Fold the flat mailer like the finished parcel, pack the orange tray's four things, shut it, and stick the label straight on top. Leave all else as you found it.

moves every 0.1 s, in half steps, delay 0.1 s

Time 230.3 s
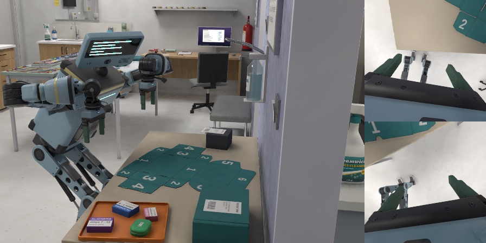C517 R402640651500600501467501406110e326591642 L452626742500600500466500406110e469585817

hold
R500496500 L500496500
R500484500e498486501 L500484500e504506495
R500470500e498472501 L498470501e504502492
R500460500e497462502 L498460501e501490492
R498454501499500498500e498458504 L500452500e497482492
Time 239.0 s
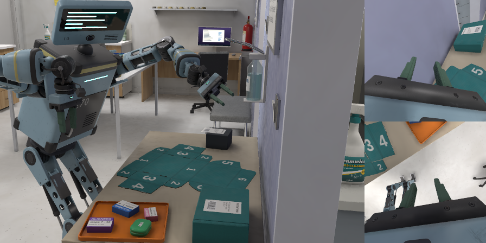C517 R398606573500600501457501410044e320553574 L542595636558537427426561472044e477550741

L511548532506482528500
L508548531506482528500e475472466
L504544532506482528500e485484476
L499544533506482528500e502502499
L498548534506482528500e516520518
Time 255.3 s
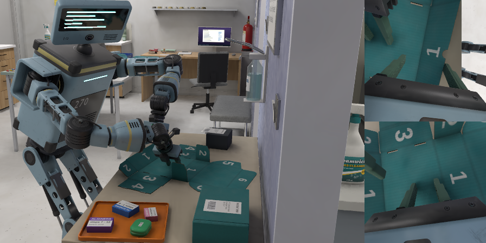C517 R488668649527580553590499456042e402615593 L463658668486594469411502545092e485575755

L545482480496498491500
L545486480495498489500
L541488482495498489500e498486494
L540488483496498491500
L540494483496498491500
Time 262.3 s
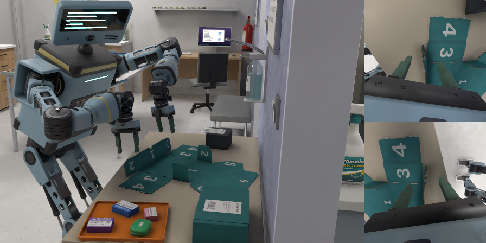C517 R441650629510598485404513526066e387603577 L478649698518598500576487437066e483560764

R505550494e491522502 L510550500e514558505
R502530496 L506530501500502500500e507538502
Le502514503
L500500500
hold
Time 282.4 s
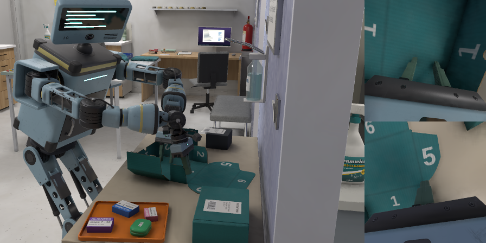C517 R502658604526596488459500409000e412597596 L478669658488596475409500541040e483591746

R478480511499500496500
R474480512498500497500
R472480513499500498500
R471484514499500498500
R466492515499500498500
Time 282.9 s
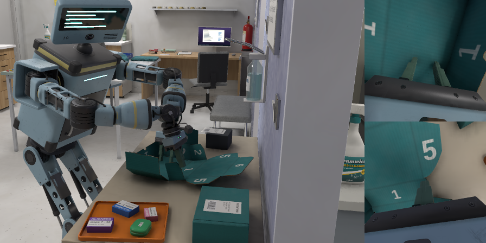C517 R496651607531594486459500409000e406595589 L477669658488596475409500542040e483591745

R465498516499500498500 L501524502
R465502516500500500500
R465506516500500500500e479498481
R465510516500500500500e479498481
R462514516500500500500
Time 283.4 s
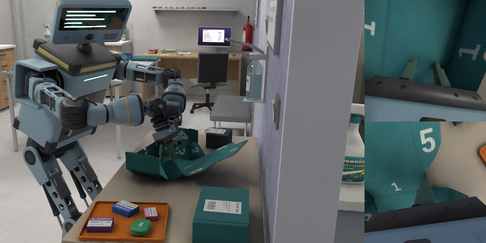C517 R487647611536592484459500409000e399594583 L477669658488596474409500542040e483591746

R465518516500500500500
R466522515500500500500
R468526514500500500500
R469528512
R471532511500500500500
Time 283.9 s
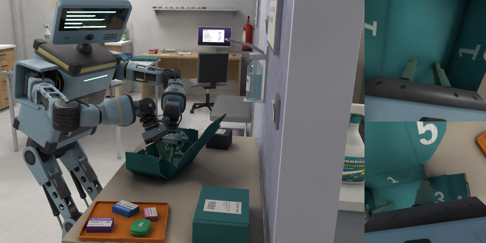C517 R478649615539590483459500409000e394596579 L477669658488596474409500542040e483591746

R473534510
R480532507
R493522500
hold
hold
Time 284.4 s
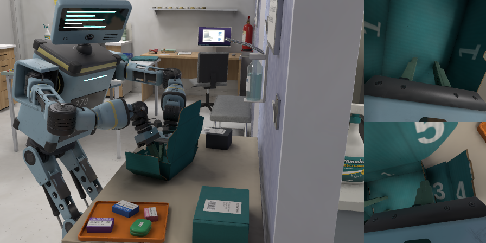C517 R472652618539590483459500409000e391598578 L477669658488596474409500542040e483591746

R500516497
R496520498498502501500
R496522498498504501500
R496520498501504502500e500502500
hold
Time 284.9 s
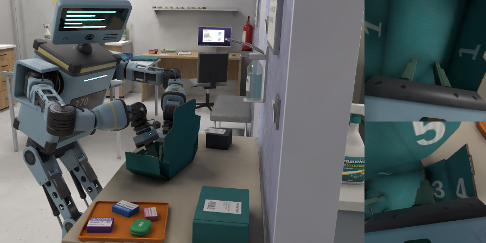C517 R470654619539590482458500409000e391598578 L477669658488596474409500542040e483591746

hold
hold
L501478502500496500500
L502434503500492500500e506456515
L504410502493484498500e507442527
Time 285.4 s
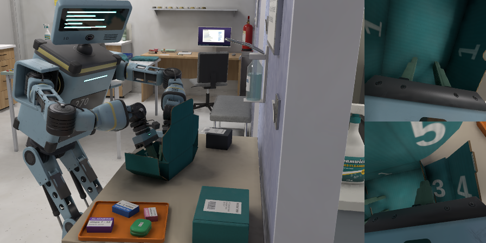C517 R470654619539590482457500410000e391598578 L477665659489596474408500540040e484587747

L500422507492476496500e506452535
L501444512489468495500e506464538
L502460513485460496500e504470542
L503476518482452496500
L504488522480444493500
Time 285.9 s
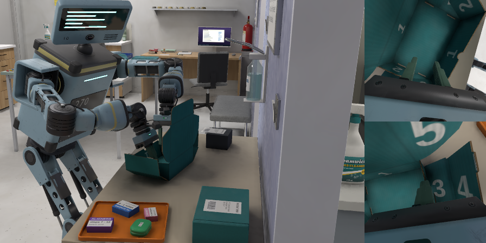C517 R470654619539590482457500410000e391598578 L478647662502593463401507511040e485577758

L502500526480440493500
L502502526478440494500
L505500526477438492500
L506500528478438491500
L504502529478438491500
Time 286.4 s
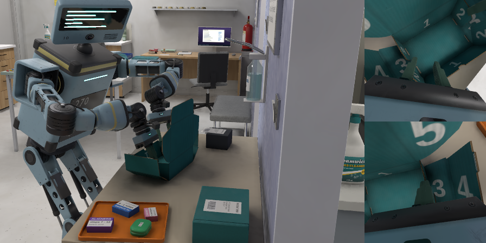C517 R470654619539590482457500410000e391598578 L478646670533583454412510454040e485584766

L504502529477438492500e498538491
L507504527480442493500e497534480
L511510522482450493500e497536480
L521520512486462495500e495536484
L528532502490474497500e495532489
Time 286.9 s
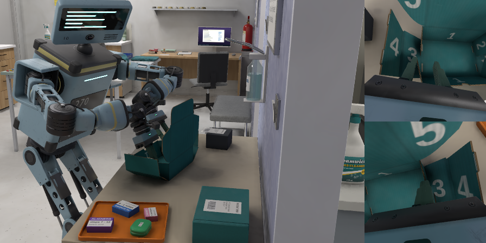C517 R470654619539590482457500410000e391598578 L480648677560572465447502415040e484594762

L537542490496486498500e495526489
L544548482499494498500e496520491
L542544479
L539534479
L534526482
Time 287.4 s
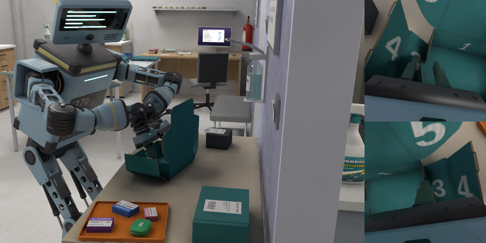C517 R470654619539590482457500410000e391598578 L491659674565570469456500410040e483600760

L531518485
L528516484
L527516485e500500490
L517512490
hold
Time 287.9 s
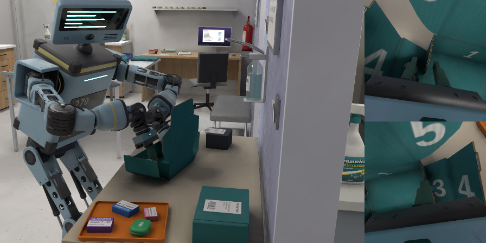C517 R470654619539590482457500410000e391598578 L498662670564570469456500410040e483601758

hold
hold
L500504497500500500460
hold
L501504494
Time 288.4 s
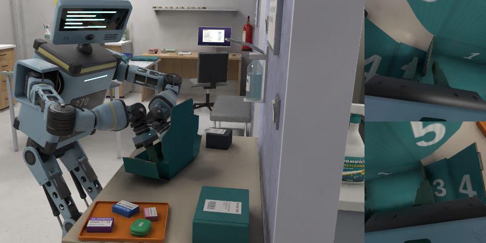C517 R470654619539590482457500410000e391598578 L499663669564570468456500410022e483601757

L499504496
hold
hold
R490468497508500504524
R480424497519498509500
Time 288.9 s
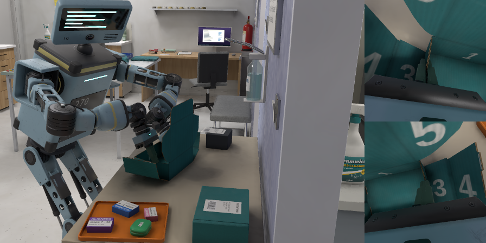C517 R469652618538591484457502410000e390597577 L498663668564570468456500410002e483601757

R474404492532494514500 L500504500
R468416484545490517500
R463442463545490514500e435478469 L500506500
R457470442541492512500 L500506500501500502500
R453500425536496508500 L498508501502500503500
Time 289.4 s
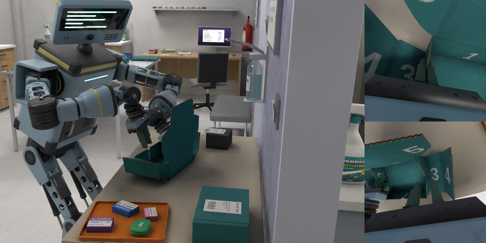C517 R460633611526594520462529412024e375590569 L498663668564570468456499410002e483601757

R450520415531498505500
R449528411530498503500
R454534417528496502500
R473556453528498497500
R494576492525498494500e485530503
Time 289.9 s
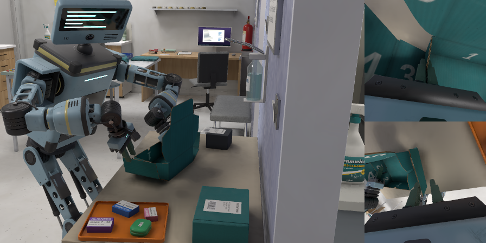C517 R448641590524585547463553424024e357595566 L498663668564570468456499410002e483601757

R511580522514498495500
R519572536504500499500
R516544528
hold
hold
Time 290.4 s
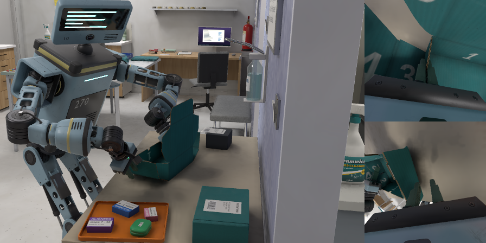C517 R451656596526581553465559427024e360602568 L498663668564570468456499410002e483601757

hold
hold
R500502500
R498502501
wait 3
R512500523505500496526
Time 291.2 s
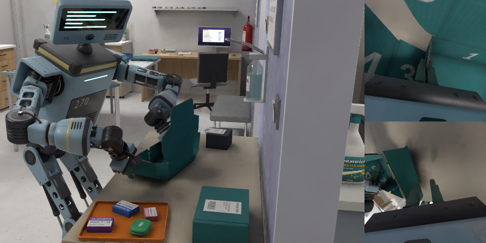C517 R450656596526581553465559427024e360601567 L498663668564570468456499410002e483601757

R524500547509500496500
R529500556509500496500
R529500556511500495500
R527498554514500492500e518512507
R527492550517500493500
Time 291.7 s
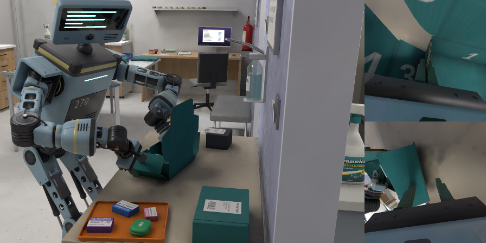C517 R456655608529575560468566433050e364605569 L498663668564570468456499410002e483601757

R524486547511500495500
R524484542
R521488539496500501500
R520494535488500504500
R520500530481502504500
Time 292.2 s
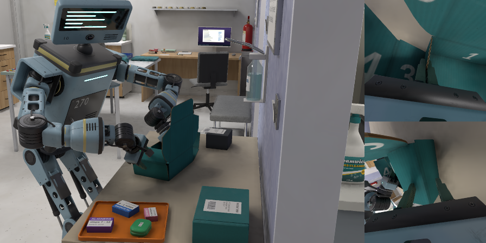C517 R462651621531571563469570435050e371606571 L498663668564570469456499410002e483601757

R518506521471504501500
R515510511460504497500
R514512502452506493500
R514514499450508492500e535472507
R515514497448510493500
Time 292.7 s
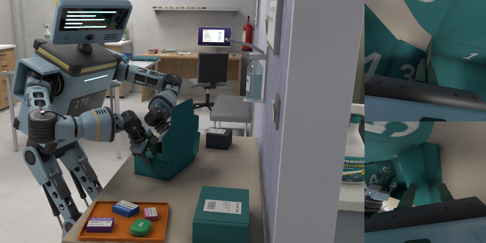C517 R466653625535588533467545417050e379600572 L498663668564570469456499410002e483601757

R518516494448512491500
R520518493450514489500
R518518491456514488500
R518520491462514486500
R517522493471510484500
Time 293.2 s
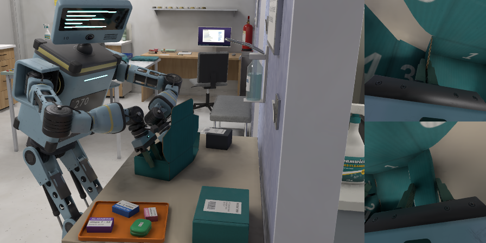C517 R470658623545588488459508409050e391600578 L498663668564570469456499410002e483601757

R515520494479506485500
R511514495488502491500
hold
hold
hold
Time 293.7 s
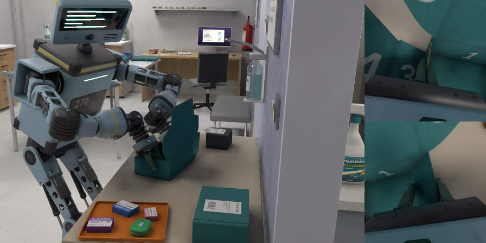C517 R473661622552582475457500410050e393603580 L498663668564570469456499410002e483601757

R498502494500500500490
R496504488500500500490
R495504486500500500460
R496504488500500500490
R497504490500500500490
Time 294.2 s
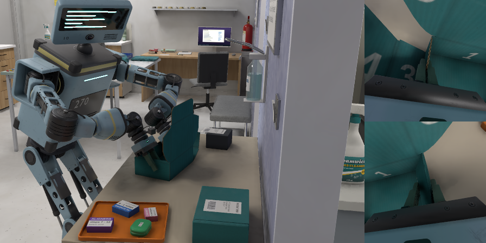C517 R472661619552582476457501410019e390603579 L499663669564570469457499410002e483601757

R498504491498502501491e500494497
R498502491498502501478
hold
hold
hold
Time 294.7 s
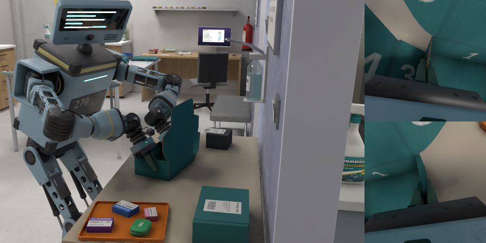C517 R471661618552582477457501410009e389602578 L499663668564570469456499410002e483601757

hold
hold
R503510498498504501508
R502522496
R501530494
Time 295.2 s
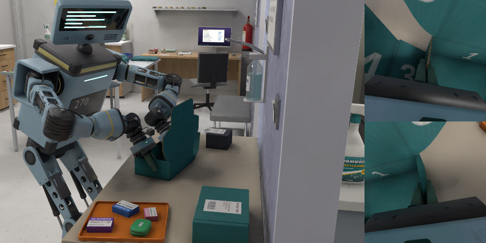C517 R471662618552582476457501410010e389602578 L499663668564570469456499410002e483601757

R499538496498502501508
R499542496
R499538496
R499540496
R501542494
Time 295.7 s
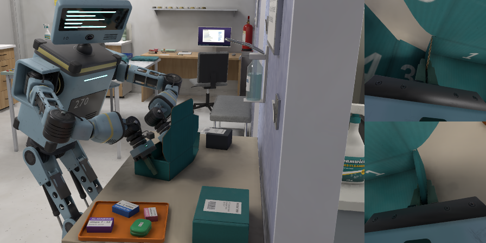C517 R471666618551582476457501410010e389604578 L498663668564570468456499410002e483601757

R501540494
hold
hold
L503502498500500500500
hold
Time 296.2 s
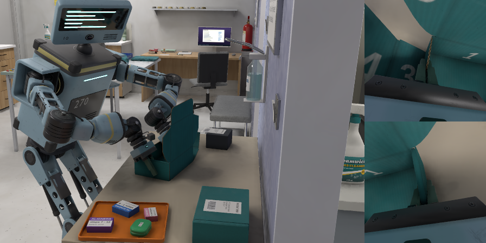C517 R471666618551583476457501410010e389605579 L498663668564570468456499410002e483601757

hold
hold
R502528496495500496490 L500506500501500502522
R502520496 L492502503502500503500
R500514497 L468472514
R502508499498502497500 L446436525e507470517
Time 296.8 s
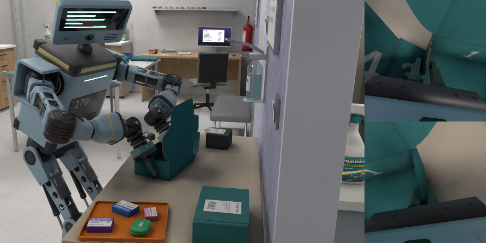C517 R471666618550583476457500410009e389605578 L495660670562572469456499410024e483600758

R502506499 L447422529499502506500e508458524
L460426527502504516500e508454531
L486434518505506534500e507446540
L510442510504508549500
L523446511504508556500
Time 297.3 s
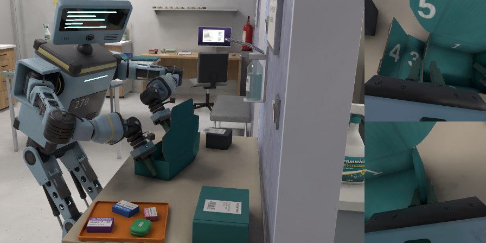C517 R471666618550583476456500410009e389605579 L488641676543585468453491412024e485587768

L527454517504510559500
L530466530499510553500
L533480548495508548500
L535498568492506540500
L539510583488506534500
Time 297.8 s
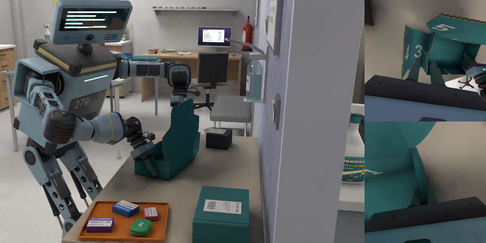C517 R471666618550583476456500410009e389605579 L496633687497593465456467417024e483586782

L540522592487504529500
L539532590485502526500e472522567
L523554558479502523500e475530548
L505576516477502517500e484544522
L489584481487500509500e495544494
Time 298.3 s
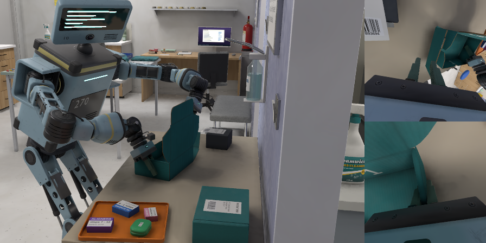C517 R471666618550583476456500410009e389605579 L504645705475582449463443426024e476594797

L481576464495500504500e503536478
L486544471
hold
L502500499
hold
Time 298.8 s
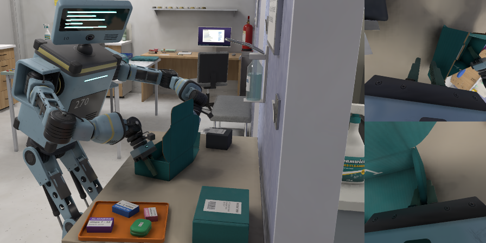C517 R471666618550583476456500410009e389605579 L501655699474581447464441427024e477599794

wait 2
L488500477497500502526
L477500452491500504500
L473500443489500505500
L474500445489500505500
L473498446488500507500
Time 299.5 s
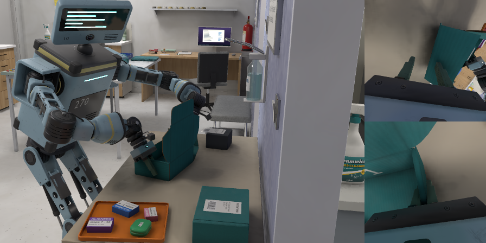C517 R471666618550583476456500410009e389605579 L497655690471576442467436431050e478603789

L474494447484500509500
L476490453489500505500
L478486457e508494474
L479488458505500496500e514484468
L482494461510500493500e514484465
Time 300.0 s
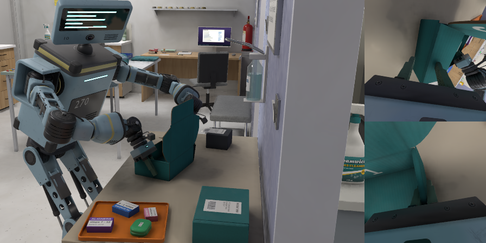C517 R471666618550583476456500410009e389605579 L490651677469570436469429437050e479604782

L488502469515500487500e514480465
L494506475518498477500
L500510480522496466500
L508512487525494459500
L512512489525492457500
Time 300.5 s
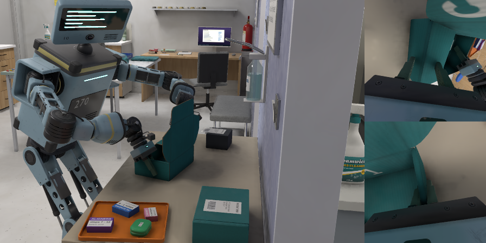C517 R471666618550583476456500410009e389605579 L488652670487585448458448426050e483596773

L513514491526492454500
L516516491525488452500
L517518490523486453500e504484438
L517520490518486457500e501490437
L518520491512488462500
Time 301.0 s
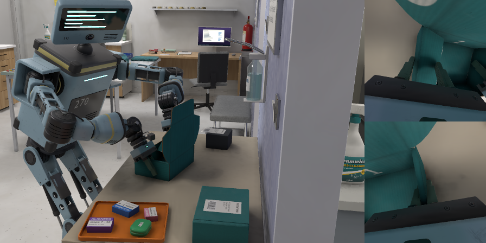C517 R471666618550583476456500410009e389605579 L491656667530590470452487413050e485591757

L516520491506492468500
L515520494501494474500
L509512496499498486500
L504506499
hold
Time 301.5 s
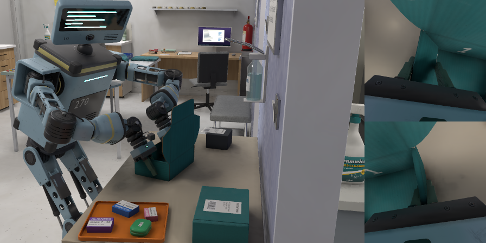C517 R471666618550583476456500410009e389605579 L494660665551582475456500410050e484593751

hold
L505502506500500500460
L507502510500500500460
L507504512500500500490
L504504509500500500490
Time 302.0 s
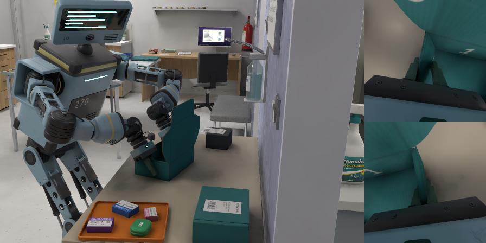C517 R471666618550583476456500410009e389605579 L496660668551582475456500410019e484593754

L502504506501500502491
L507502510502498499477
L502502506
hold
hold
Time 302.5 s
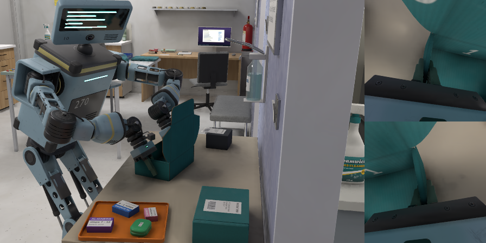C517 R471666618550583476456500410009e389605579 L496661669551582474456499410009e484594756

hold
L502502499502500499500
hold
hold
L502512499502500499508
